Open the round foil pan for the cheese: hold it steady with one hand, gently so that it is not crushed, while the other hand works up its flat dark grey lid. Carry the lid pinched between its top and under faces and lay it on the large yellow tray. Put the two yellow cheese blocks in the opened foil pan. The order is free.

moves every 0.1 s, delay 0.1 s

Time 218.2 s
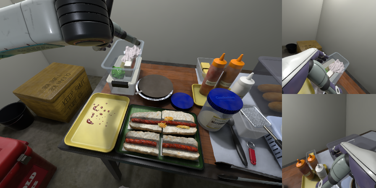C545 R607544319452568556578503563093t515490622i521603619m504605623r487605619l472601598e622571219 L484540350554557562580490441093t515510622i521397619m504395623r487394619l472398598e400530304

hold
Lm500501500
Li498500500m500515501r500508502l500502501
Li496500500m500539494r500536501l501519507
Li495500500m501557477r501558485l504543503
Lm502550466r503559464l509560482
Lm502528471r504536463l509547467
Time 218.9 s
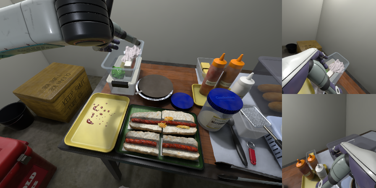C545 R607544319452568556578503563093t515490622i521603619m504605623r487605619l472601598e622571219 L484540350554557562580490441074t515510622i517397619m505446610r487444614l474431605e400530304

Lr503515474
Lm501502494r501502490l502505488
Lm500501498r500501495l501501498
Ll501501498
Ri501500500r500493502l500498501 Lr500501497
Ri502500500m501500500r500464501l501481507
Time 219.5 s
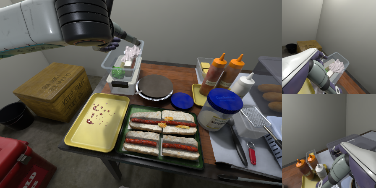C545 R607544319452568556578503563093t515490622i521603619m504605623r487604620l472601599e622571219 L484540350554557562580490441065t515510622i516397619m506464587r491468579l481468572e400530304

Rm502500500r501442485l504457503 Ll501500498
Rm502500500r503441464l509440481
Ri501500500r504464462l509453467
Rr503485473
Rl502495489
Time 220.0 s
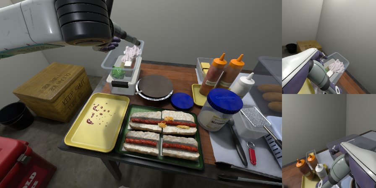C545 R607544319452568556578503563093t515490622i524603619m506605623r491533584l481534576e622571219 L484540350554557562580490441065t515510622i516397619m506464587r491468578l481468571e400530304

Rr500499494l502499495
R495497503497500502500t500504500i500497501m500496500l501499497 L505500501503503503500t500496500i500503501
R488493507492500506500t500507500i500494502m500493500 L512502503507508508500t500492500i499506502
R484490510489500509500t500510500i500491503m500490500 L517503505509511510500t500490500i499509503
R483489511488501509500t500511500i500492502m500489500 L518503505509511511500t500490500i500510503
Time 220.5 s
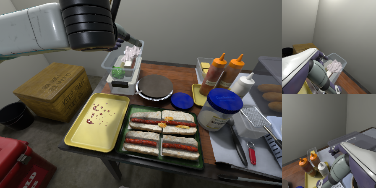C545 R603542322447569549577515562085t515497622i524597621m506598623r491532578l481532571e626562224 L488541351554557562574502433054t515502622i515403620m506464587r491468578l481468571e402531305

R484489510488501509500t500511500i500491502m500489500 L518502505510511511500t500490500i500510502
R484490510488501509500t500511500i500491501m500489500 L518502505510512511500t500489500i500510502
R483491511488501509500t500510500i500490501m500489500 L517503505510512511500t500490500i500511501
R481491512488500509500t500507500i500490500m500489500e494489537 L517502505510512511500t500493500i500511501e502497501
R478493513488500508500t500505500i500489500m500489500e494485534 L517503505510512511500t500494500i500511500
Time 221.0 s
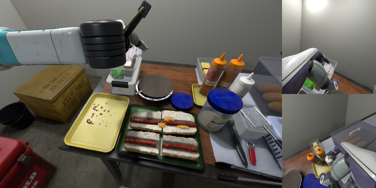C545 R594538326437570535574539555056t515512622i524584623m506582623r491532578l481532571e627553238 L497543354555558560557527422033t515488622i515418623m506464587r491468578l481468571e404532307

R476496515488501507500t500505500i500490500e495481530 L517503504510512511500t500495500i500510500
R472500517488501507500t500506500i500496500m500495500e493481529 L517504502509512510500t500495500
R469504520487501506500t500507500i500496500m500496500e491483529 L516505501509512510500t500494500i500506500
R467508521488502505500t500507500i500496500e488482531 L515506500509512511500t500493500i500504500
R467512522489502504500t500508498i499491499m500493498r500499498l501500498e489483526 L514507499509512511500t500492500
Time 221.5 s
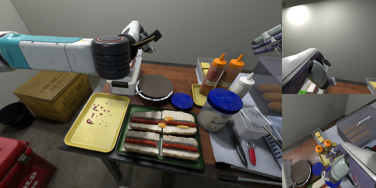C545 R579538335429568519568560541036t515521622i524573623m506571623r491532578l481532571e623543255 L506545356556559558530551419018t515480622i515431623m506464587r491468578l482468571e405531308

R467515522490501502500t500500499i500498500m500499500r500499500l501500500e487483526 L513508496509512511500t500496500
R468517521490501501500t499500500e484488527 L512509494509512511500i500501500
R468518521491502500500t500499501m500503501r500500501e482490527 L511511492509512511500t500495498i500506499m500500499r500501499
R468519521492502500500e479494528 L511512491508513511500t500497500i499500500m500499500
R468520520493501499500t500501500e476500528 L510513488508513511500m500499500
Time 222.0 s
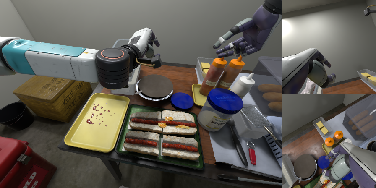C545 R559548348427568507568569525030t515524622i524569623m506570623r491531578l481532571e612535273 L514551352556562555496568427007t515472621i515436622m506464586r491469578l482468570e404531307

R468521520493501499500e473503528 L508515486508513511500m500500501
R468520521493502499500 L507517484508513511500
R469520521493502499500 L506518481508513511500
R469520520493501499500 L505520479507513511500
R470521520493501499500 L504521478507513511500
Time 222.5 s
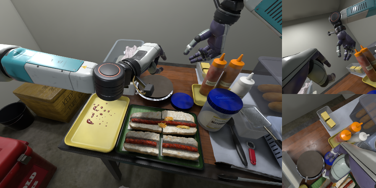C545 R542560359429570499569571514030t515525622i524569623m506570623r491531578l481532571e596536288 L518561343555566551465574443009t515472622i515433623m506464587r491469578l482468570e401533305

R475524518494502499500 L504521478507513511500e496499498
R482527515495502499500 L504522477507513511500e498498499
R492529511497501500500 L503525477507513512500
R500530507498500500500 L499530478507512511500
R506531504 L494534484505509508500
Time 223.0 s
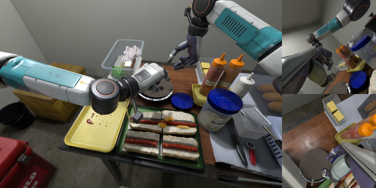C545 R534575366430571493570571506030t515525622i524569623m506570623r491531578l481532571e584541295 L519575331552571548438570464009t515472622i515433623m506464587r491469578l482468570e400535304

R508529503 L489536491502505504500e492517492
R507521502 L490527496
R503509500
L499501500
hold
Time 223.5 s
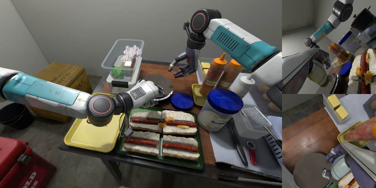C545 R537584367430571493570571506030t515525622i524569623m506570623r491531578l481532571e584545293 L516586328552572547434568469009t515472622i515433623m506464587r491469578l482468570e397540301

hold
Re504491499
R500499500e507481499
Re507476500
Re505476500
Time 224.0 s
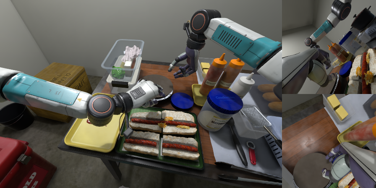C545 R537584367430571493570571506030t515525622i524569623m506570623r491531578l481532571e586541294 L516586328552572547434568468009t515472622i515433623m506464587r491469578l482468570e397540301

Re504476500
Re503475499
R500500499e501476500
Re499475500
Re497476500
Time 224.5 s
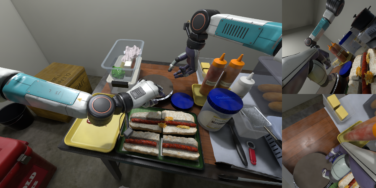C545 R536584367430571494570571506030t515525622i524569623m506570623r491531578l481532571e587525294 L516586328552572547434568468009t515472622i515433623m506464587r491469578l482468570e397540301

Re495475500
Re493476501
Re492478501
Re491478500
Re490479501
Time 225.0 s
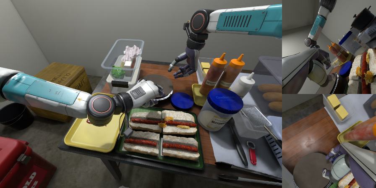C545 R536584367429571494570571506030t515525622i524569623m506570623r491531578l481532571e584512294 L516586328552572547434568468009t515472622i515433623m506464587r491469578l482468570e397540301

hold
R501499500e496495500
hold
hold
hold
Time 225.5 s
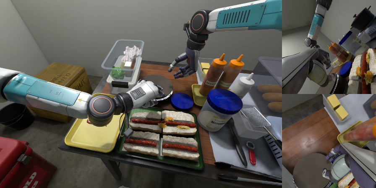C545 R537584368430571494570571506030t515525622i524569623m506570623r491531578l481532571e582510294 L516587328552572547434568468009t515472622i515433623m506464587r491469578l482468570e397540301

R500504500 L502509506
R501508502 L505519513
R501510503 L506523515
R502509503 L506522514
R502509502 L506518512e510511505
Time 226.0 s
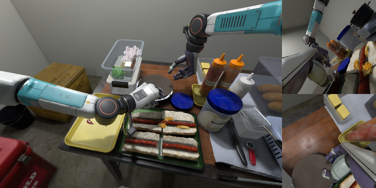C545 R537588368430571494570571506030t515525622i524569623m506570623r491531578l481532571e581512295 L518595334552572546434568468009t515472622i515433623m506464587r491469578l482468570e400545302

R501509502 L506514511e510507506
R501509502 L506511510
R502509503 L505509508
R501509502 L503507508
R501509502 L501505508
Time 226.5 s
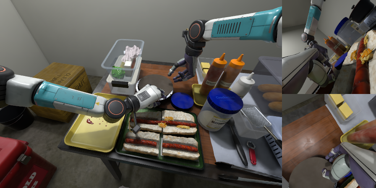C545 R538593370430571494570571506030t515525622i524569623m506570623r491531578l481532571e580516296 L521602340552572546434568469009t515472622i515433623m506464587r491469578l482468570e405550304

R501509503 L499502508
R501508502e500510501 L498500507
R501505501e501507500
Re501503500
hold
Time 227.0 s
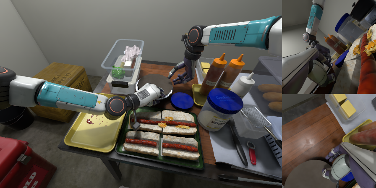C545 R539597371430571494570571506030t515525622i524569623m506570623r491531578l481532571e579520297 L520602342552572546434568468009t515472622i515433623m506464587r491469578l482468570e405550304

hold
R498503499 L500500500t500497500i500501500
R496506499 Lt500494500
R494508498 Lt500494500
R495507499 Lt500498499i501504500m500501498r500500499l501500499
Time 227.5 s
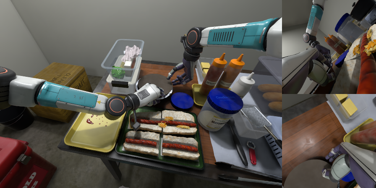C545 R537598371430571494570571506030t515525622i524569623m506570623r491531578l481532571e579521297 L520602343552572547434568468005t515468622i515433623m506464587r491469578l482468570e405550304

R495507498 Lm500501496r500500497l501500498
R496507499 Lt500499499i501505499m500501496r500501497l501500497
R497506499 Lm500501497r500501496
R498505499 Lm500501498
R499504499 Ll501500499
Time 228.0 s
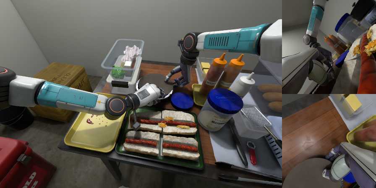C545 R535602370430571494570571506030t515525622i524569623m506570623r491531578l481532571e578523298 L520602343552572547434568469000t515466621i516435622m506465583r492470574l482468567e405550304

R500503499
R500503500 Lm500500499
Lr500500499l501500500
Rt500503500
Rt501504500
Rt501505500
hold
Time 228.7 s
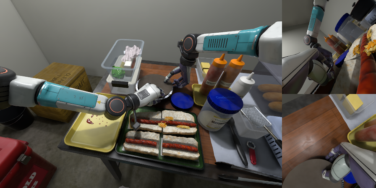C545 R535603370429571494570571506031t515523622i524569623m506570623r491531578l481532571e578524298 L520602343552572547434568468000t515465621i516436622m506465581r492470573l482468566e405550304

Rt501506499
hold
Rt501506499
Rt501506499
Rt501506499
Rt501507499
R504501500
R507500501
R509501502
R509501502t501507498
R509500501
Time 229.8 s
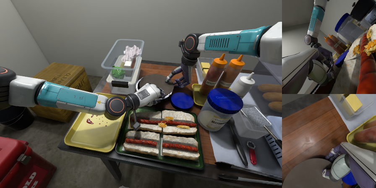C545 R537603371429571494570571507030t515524622i524569623m506570623r491531578l481532571e579524298 L520602343552572547434568468000t515465621i516437622m506465581r492470573l482468566e405550304

R509500501
R508501502 Li500502500
R507501502t501504499
hold
R502501500t501503500
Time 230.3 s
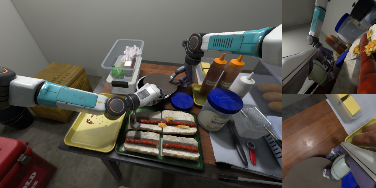C545 R541603372429571494570571507028t515527621i524569623m506570623r491531578l481532571e579525297 L520602343552572547434568469000t515465621i516437622m506465581r492470573l482468566e405550304

R500500500
Rt500502500
Lt500499500i500502500
Rt500501500
L500499500
hold
L500499500t500498500i501503500
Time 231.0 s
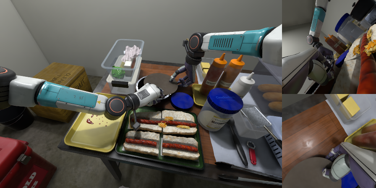C545 R542603372430571494570571506028t515527622i524569623m506570623r491531578l481532571e579525297 L520602343552572547434568468000t516465621i516437622m506465581r492470573l482468566e405550304

Rt500501500 L500498500
Rt500500499
Lt500498499i500503499
Lt500497499
hold
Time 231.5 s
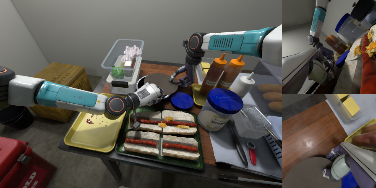C545 R542603372430571494570571506028t515526621i524569623m506570623r491531578l481532571e579525297 L520602343552572547434568468000t516464622i516438622m506465581r492470573l482468566e405550304

Rt500500501 L500500500
Rt500499501 Lt500498500
hold
Rt500499500i500495500m500496500
Ri500494500m500495500
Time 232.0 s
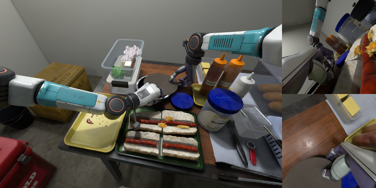C545 R542603372430571494570571506029t515525622i524569623m506570623r491531578l481532571e579525297 L520602343552572547434568468000t516464622i516439622m506465581r492470573l482468566e405550304

Ri500493500m500495500
Ri500493499m500495500
Rm500495500
Ri500495499m500495500
Ri500495499m500495500
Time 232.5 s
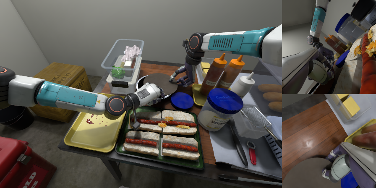C545 R541603372430571494570571506021t515524622i524560622m506562623r491531578l481532571e579525297 L520602343552572547434568468000t516464622i516439622m506465581r492470573l482468566e405550304

Ri500495499m500495500
Ri500495499m500495500
Rm500495500
Rt500505499i499499499m500499499
Rt501511498i499497499m500497498r500500497l501500498
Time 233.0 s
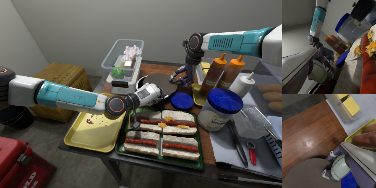C545 R541603372430571494570571506014t515524622i524553621m506554623r491531578l481532571e579525297 L520602343552572547434568468000t516464622i516439622m506465581r492470573l482468566e405550304

Rt501511498r500499496l502500497
Ri499496499r500499496l502499496
Ri499495498r500499496l502500497
Rm500499500r500499496l501500497
hold
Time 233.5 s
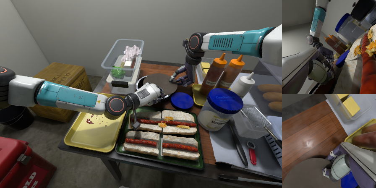C545 R541603372429571494570571506010t515527622i524553620m506551621r491530573l482531566e579525297 L520602343552572547434568468000t516464622i516439622m506465581r492470573l482468566e405550304

R500497499500499502500i499496499r500500497
R499491500499497504500t501510498l501500499
R498487500499495506500t501511498i498493498m500497499r500500497l501500499
R496485500499494507500t500510498i498491497m500496499r500500496l501500498
R497486500499494507500t500511497i498491497m500496499l501500498
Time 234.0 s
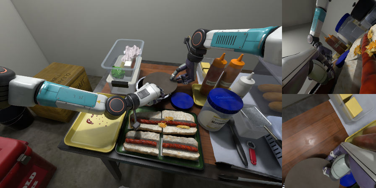C545 R541599372425565489565576509004t516531622i524552620m506549621r492530570l482531563e580525297 L520602343552572547434568468000t516464622i516439622m506465581r492470573l482468566e405550304

R498486500499495507500t501514496i498492497m499495499r500500496l501500498
R497484500499495508500t501517495i498493497m499494498r500500496l501500498
R497482500499494509500t501518494m499493497r500500496l501500498
R497481500498495509500t501518493i497494497m500493496l501500498
R497479499497495510500
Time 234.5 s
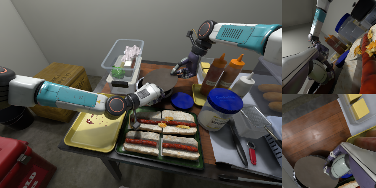C545 R539590372418553479551585513000t515534622i524547619m505546621r492530566l482531559e580527297 L520602343552572547434568468000t516464622i516439622m506465581r492470573l482468566e405550304

R496476499497496510500m500493496r500499498l501500499
R495474499497497510500
R495471499498499508500
R496469498499501505500t501517494i500497499m498492496r499500498l501500499e503486500
R496466498499502503500e505482497
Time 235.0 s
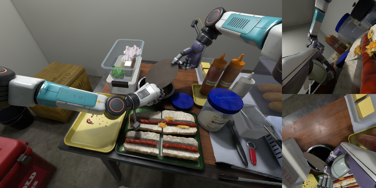C545 R536575371411537473536593511000t516534621i522546618m507545621r492529564l482531558e577527298 L520602343552572547434568468000t516464622i516439622m506465581r492470573l482468566e405550304

R496466498499503503500e506484497
R496475498e505487496
R498487499
hold
Rt500518492i499498499m499493496
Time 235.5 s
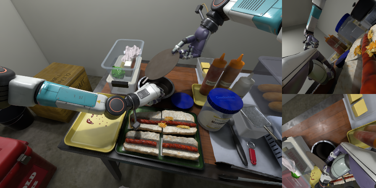C545 R535563371409534476533594509000t516534622i523546618m505545621r492529563l482531557e579519297 L520602343552572547434568469000t516464622i516439622m506465581r492470573l482468566e405550304

R500500499
hold
hold
Le502496502
Le505488507
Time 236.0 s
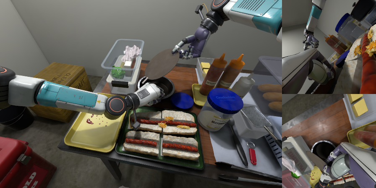C545 R535563370409534475533594509000t516534622i523546618m507545621r492529563l482531557e579519297 L520602343552572546434568468000t516464622i516439622m506465581r492470573l482468566e405550304

Le508483510
Rt499518492i500499499m498492495 Le509481510
Li500501500e510482509
L500499499t500499500
R500499500 L501500498t500501500i500499500l500500501
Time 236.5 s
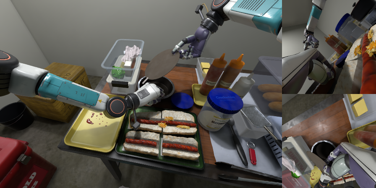C545 R535563370409534475533594509000t516534622i524547619m506545621r492529563l482531557e579519297 L520602343552572547434568469000t516464622i516439622m506465581r492470573l482468566e409542309

R500498500 L500500498l500500501
L500499497t500501500i500499500l501500500
R500498499 L499497495t500501500i500498500l501500500
R500498499 L497494491t500502500i500498500e497495499
R500497500 L496492489e495492499
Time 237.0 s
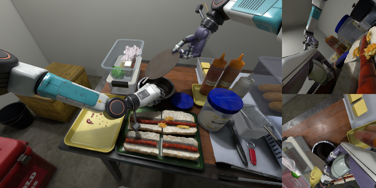C545 R535563370409534475533594509000t516534622i524547619m506545621r492529563l482531557e579519297 L520601341552572547434568468000t516465622i516437622m506465581r492470573l482469566e409541309

L493490488
R500498500 L483486489i500501500
R500498499 L472483490501499500500t500504500i500498501m500499502r500500502l500500502e473483485
R499498499 L464480491t499506500i499496501m500499503r500499503l500499502e467480478
R500498499 L461479492501499501500m500499503l500499502e462484470
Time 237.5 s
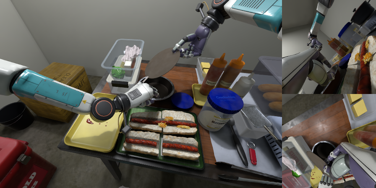C545 R535562370409534475533594509000t516534622i524547619m506545621r492529563l482531557e579519297 L511594335551571548434568469004t515469622i516435622m506465582r492470575l482469567e401536305

L459480493500498501500t500503500m500499503r500499502l500499502e459488463
R499498498 L460481494e461491459
R497499486500501500500t498518492m499491494 L463485495500499501500i500499500m500500502l500500502e466494459
R494500472500502500500 L467488496499498501500m500500501e471496461
R493499464500502500500 L468489497r499500501e474500459
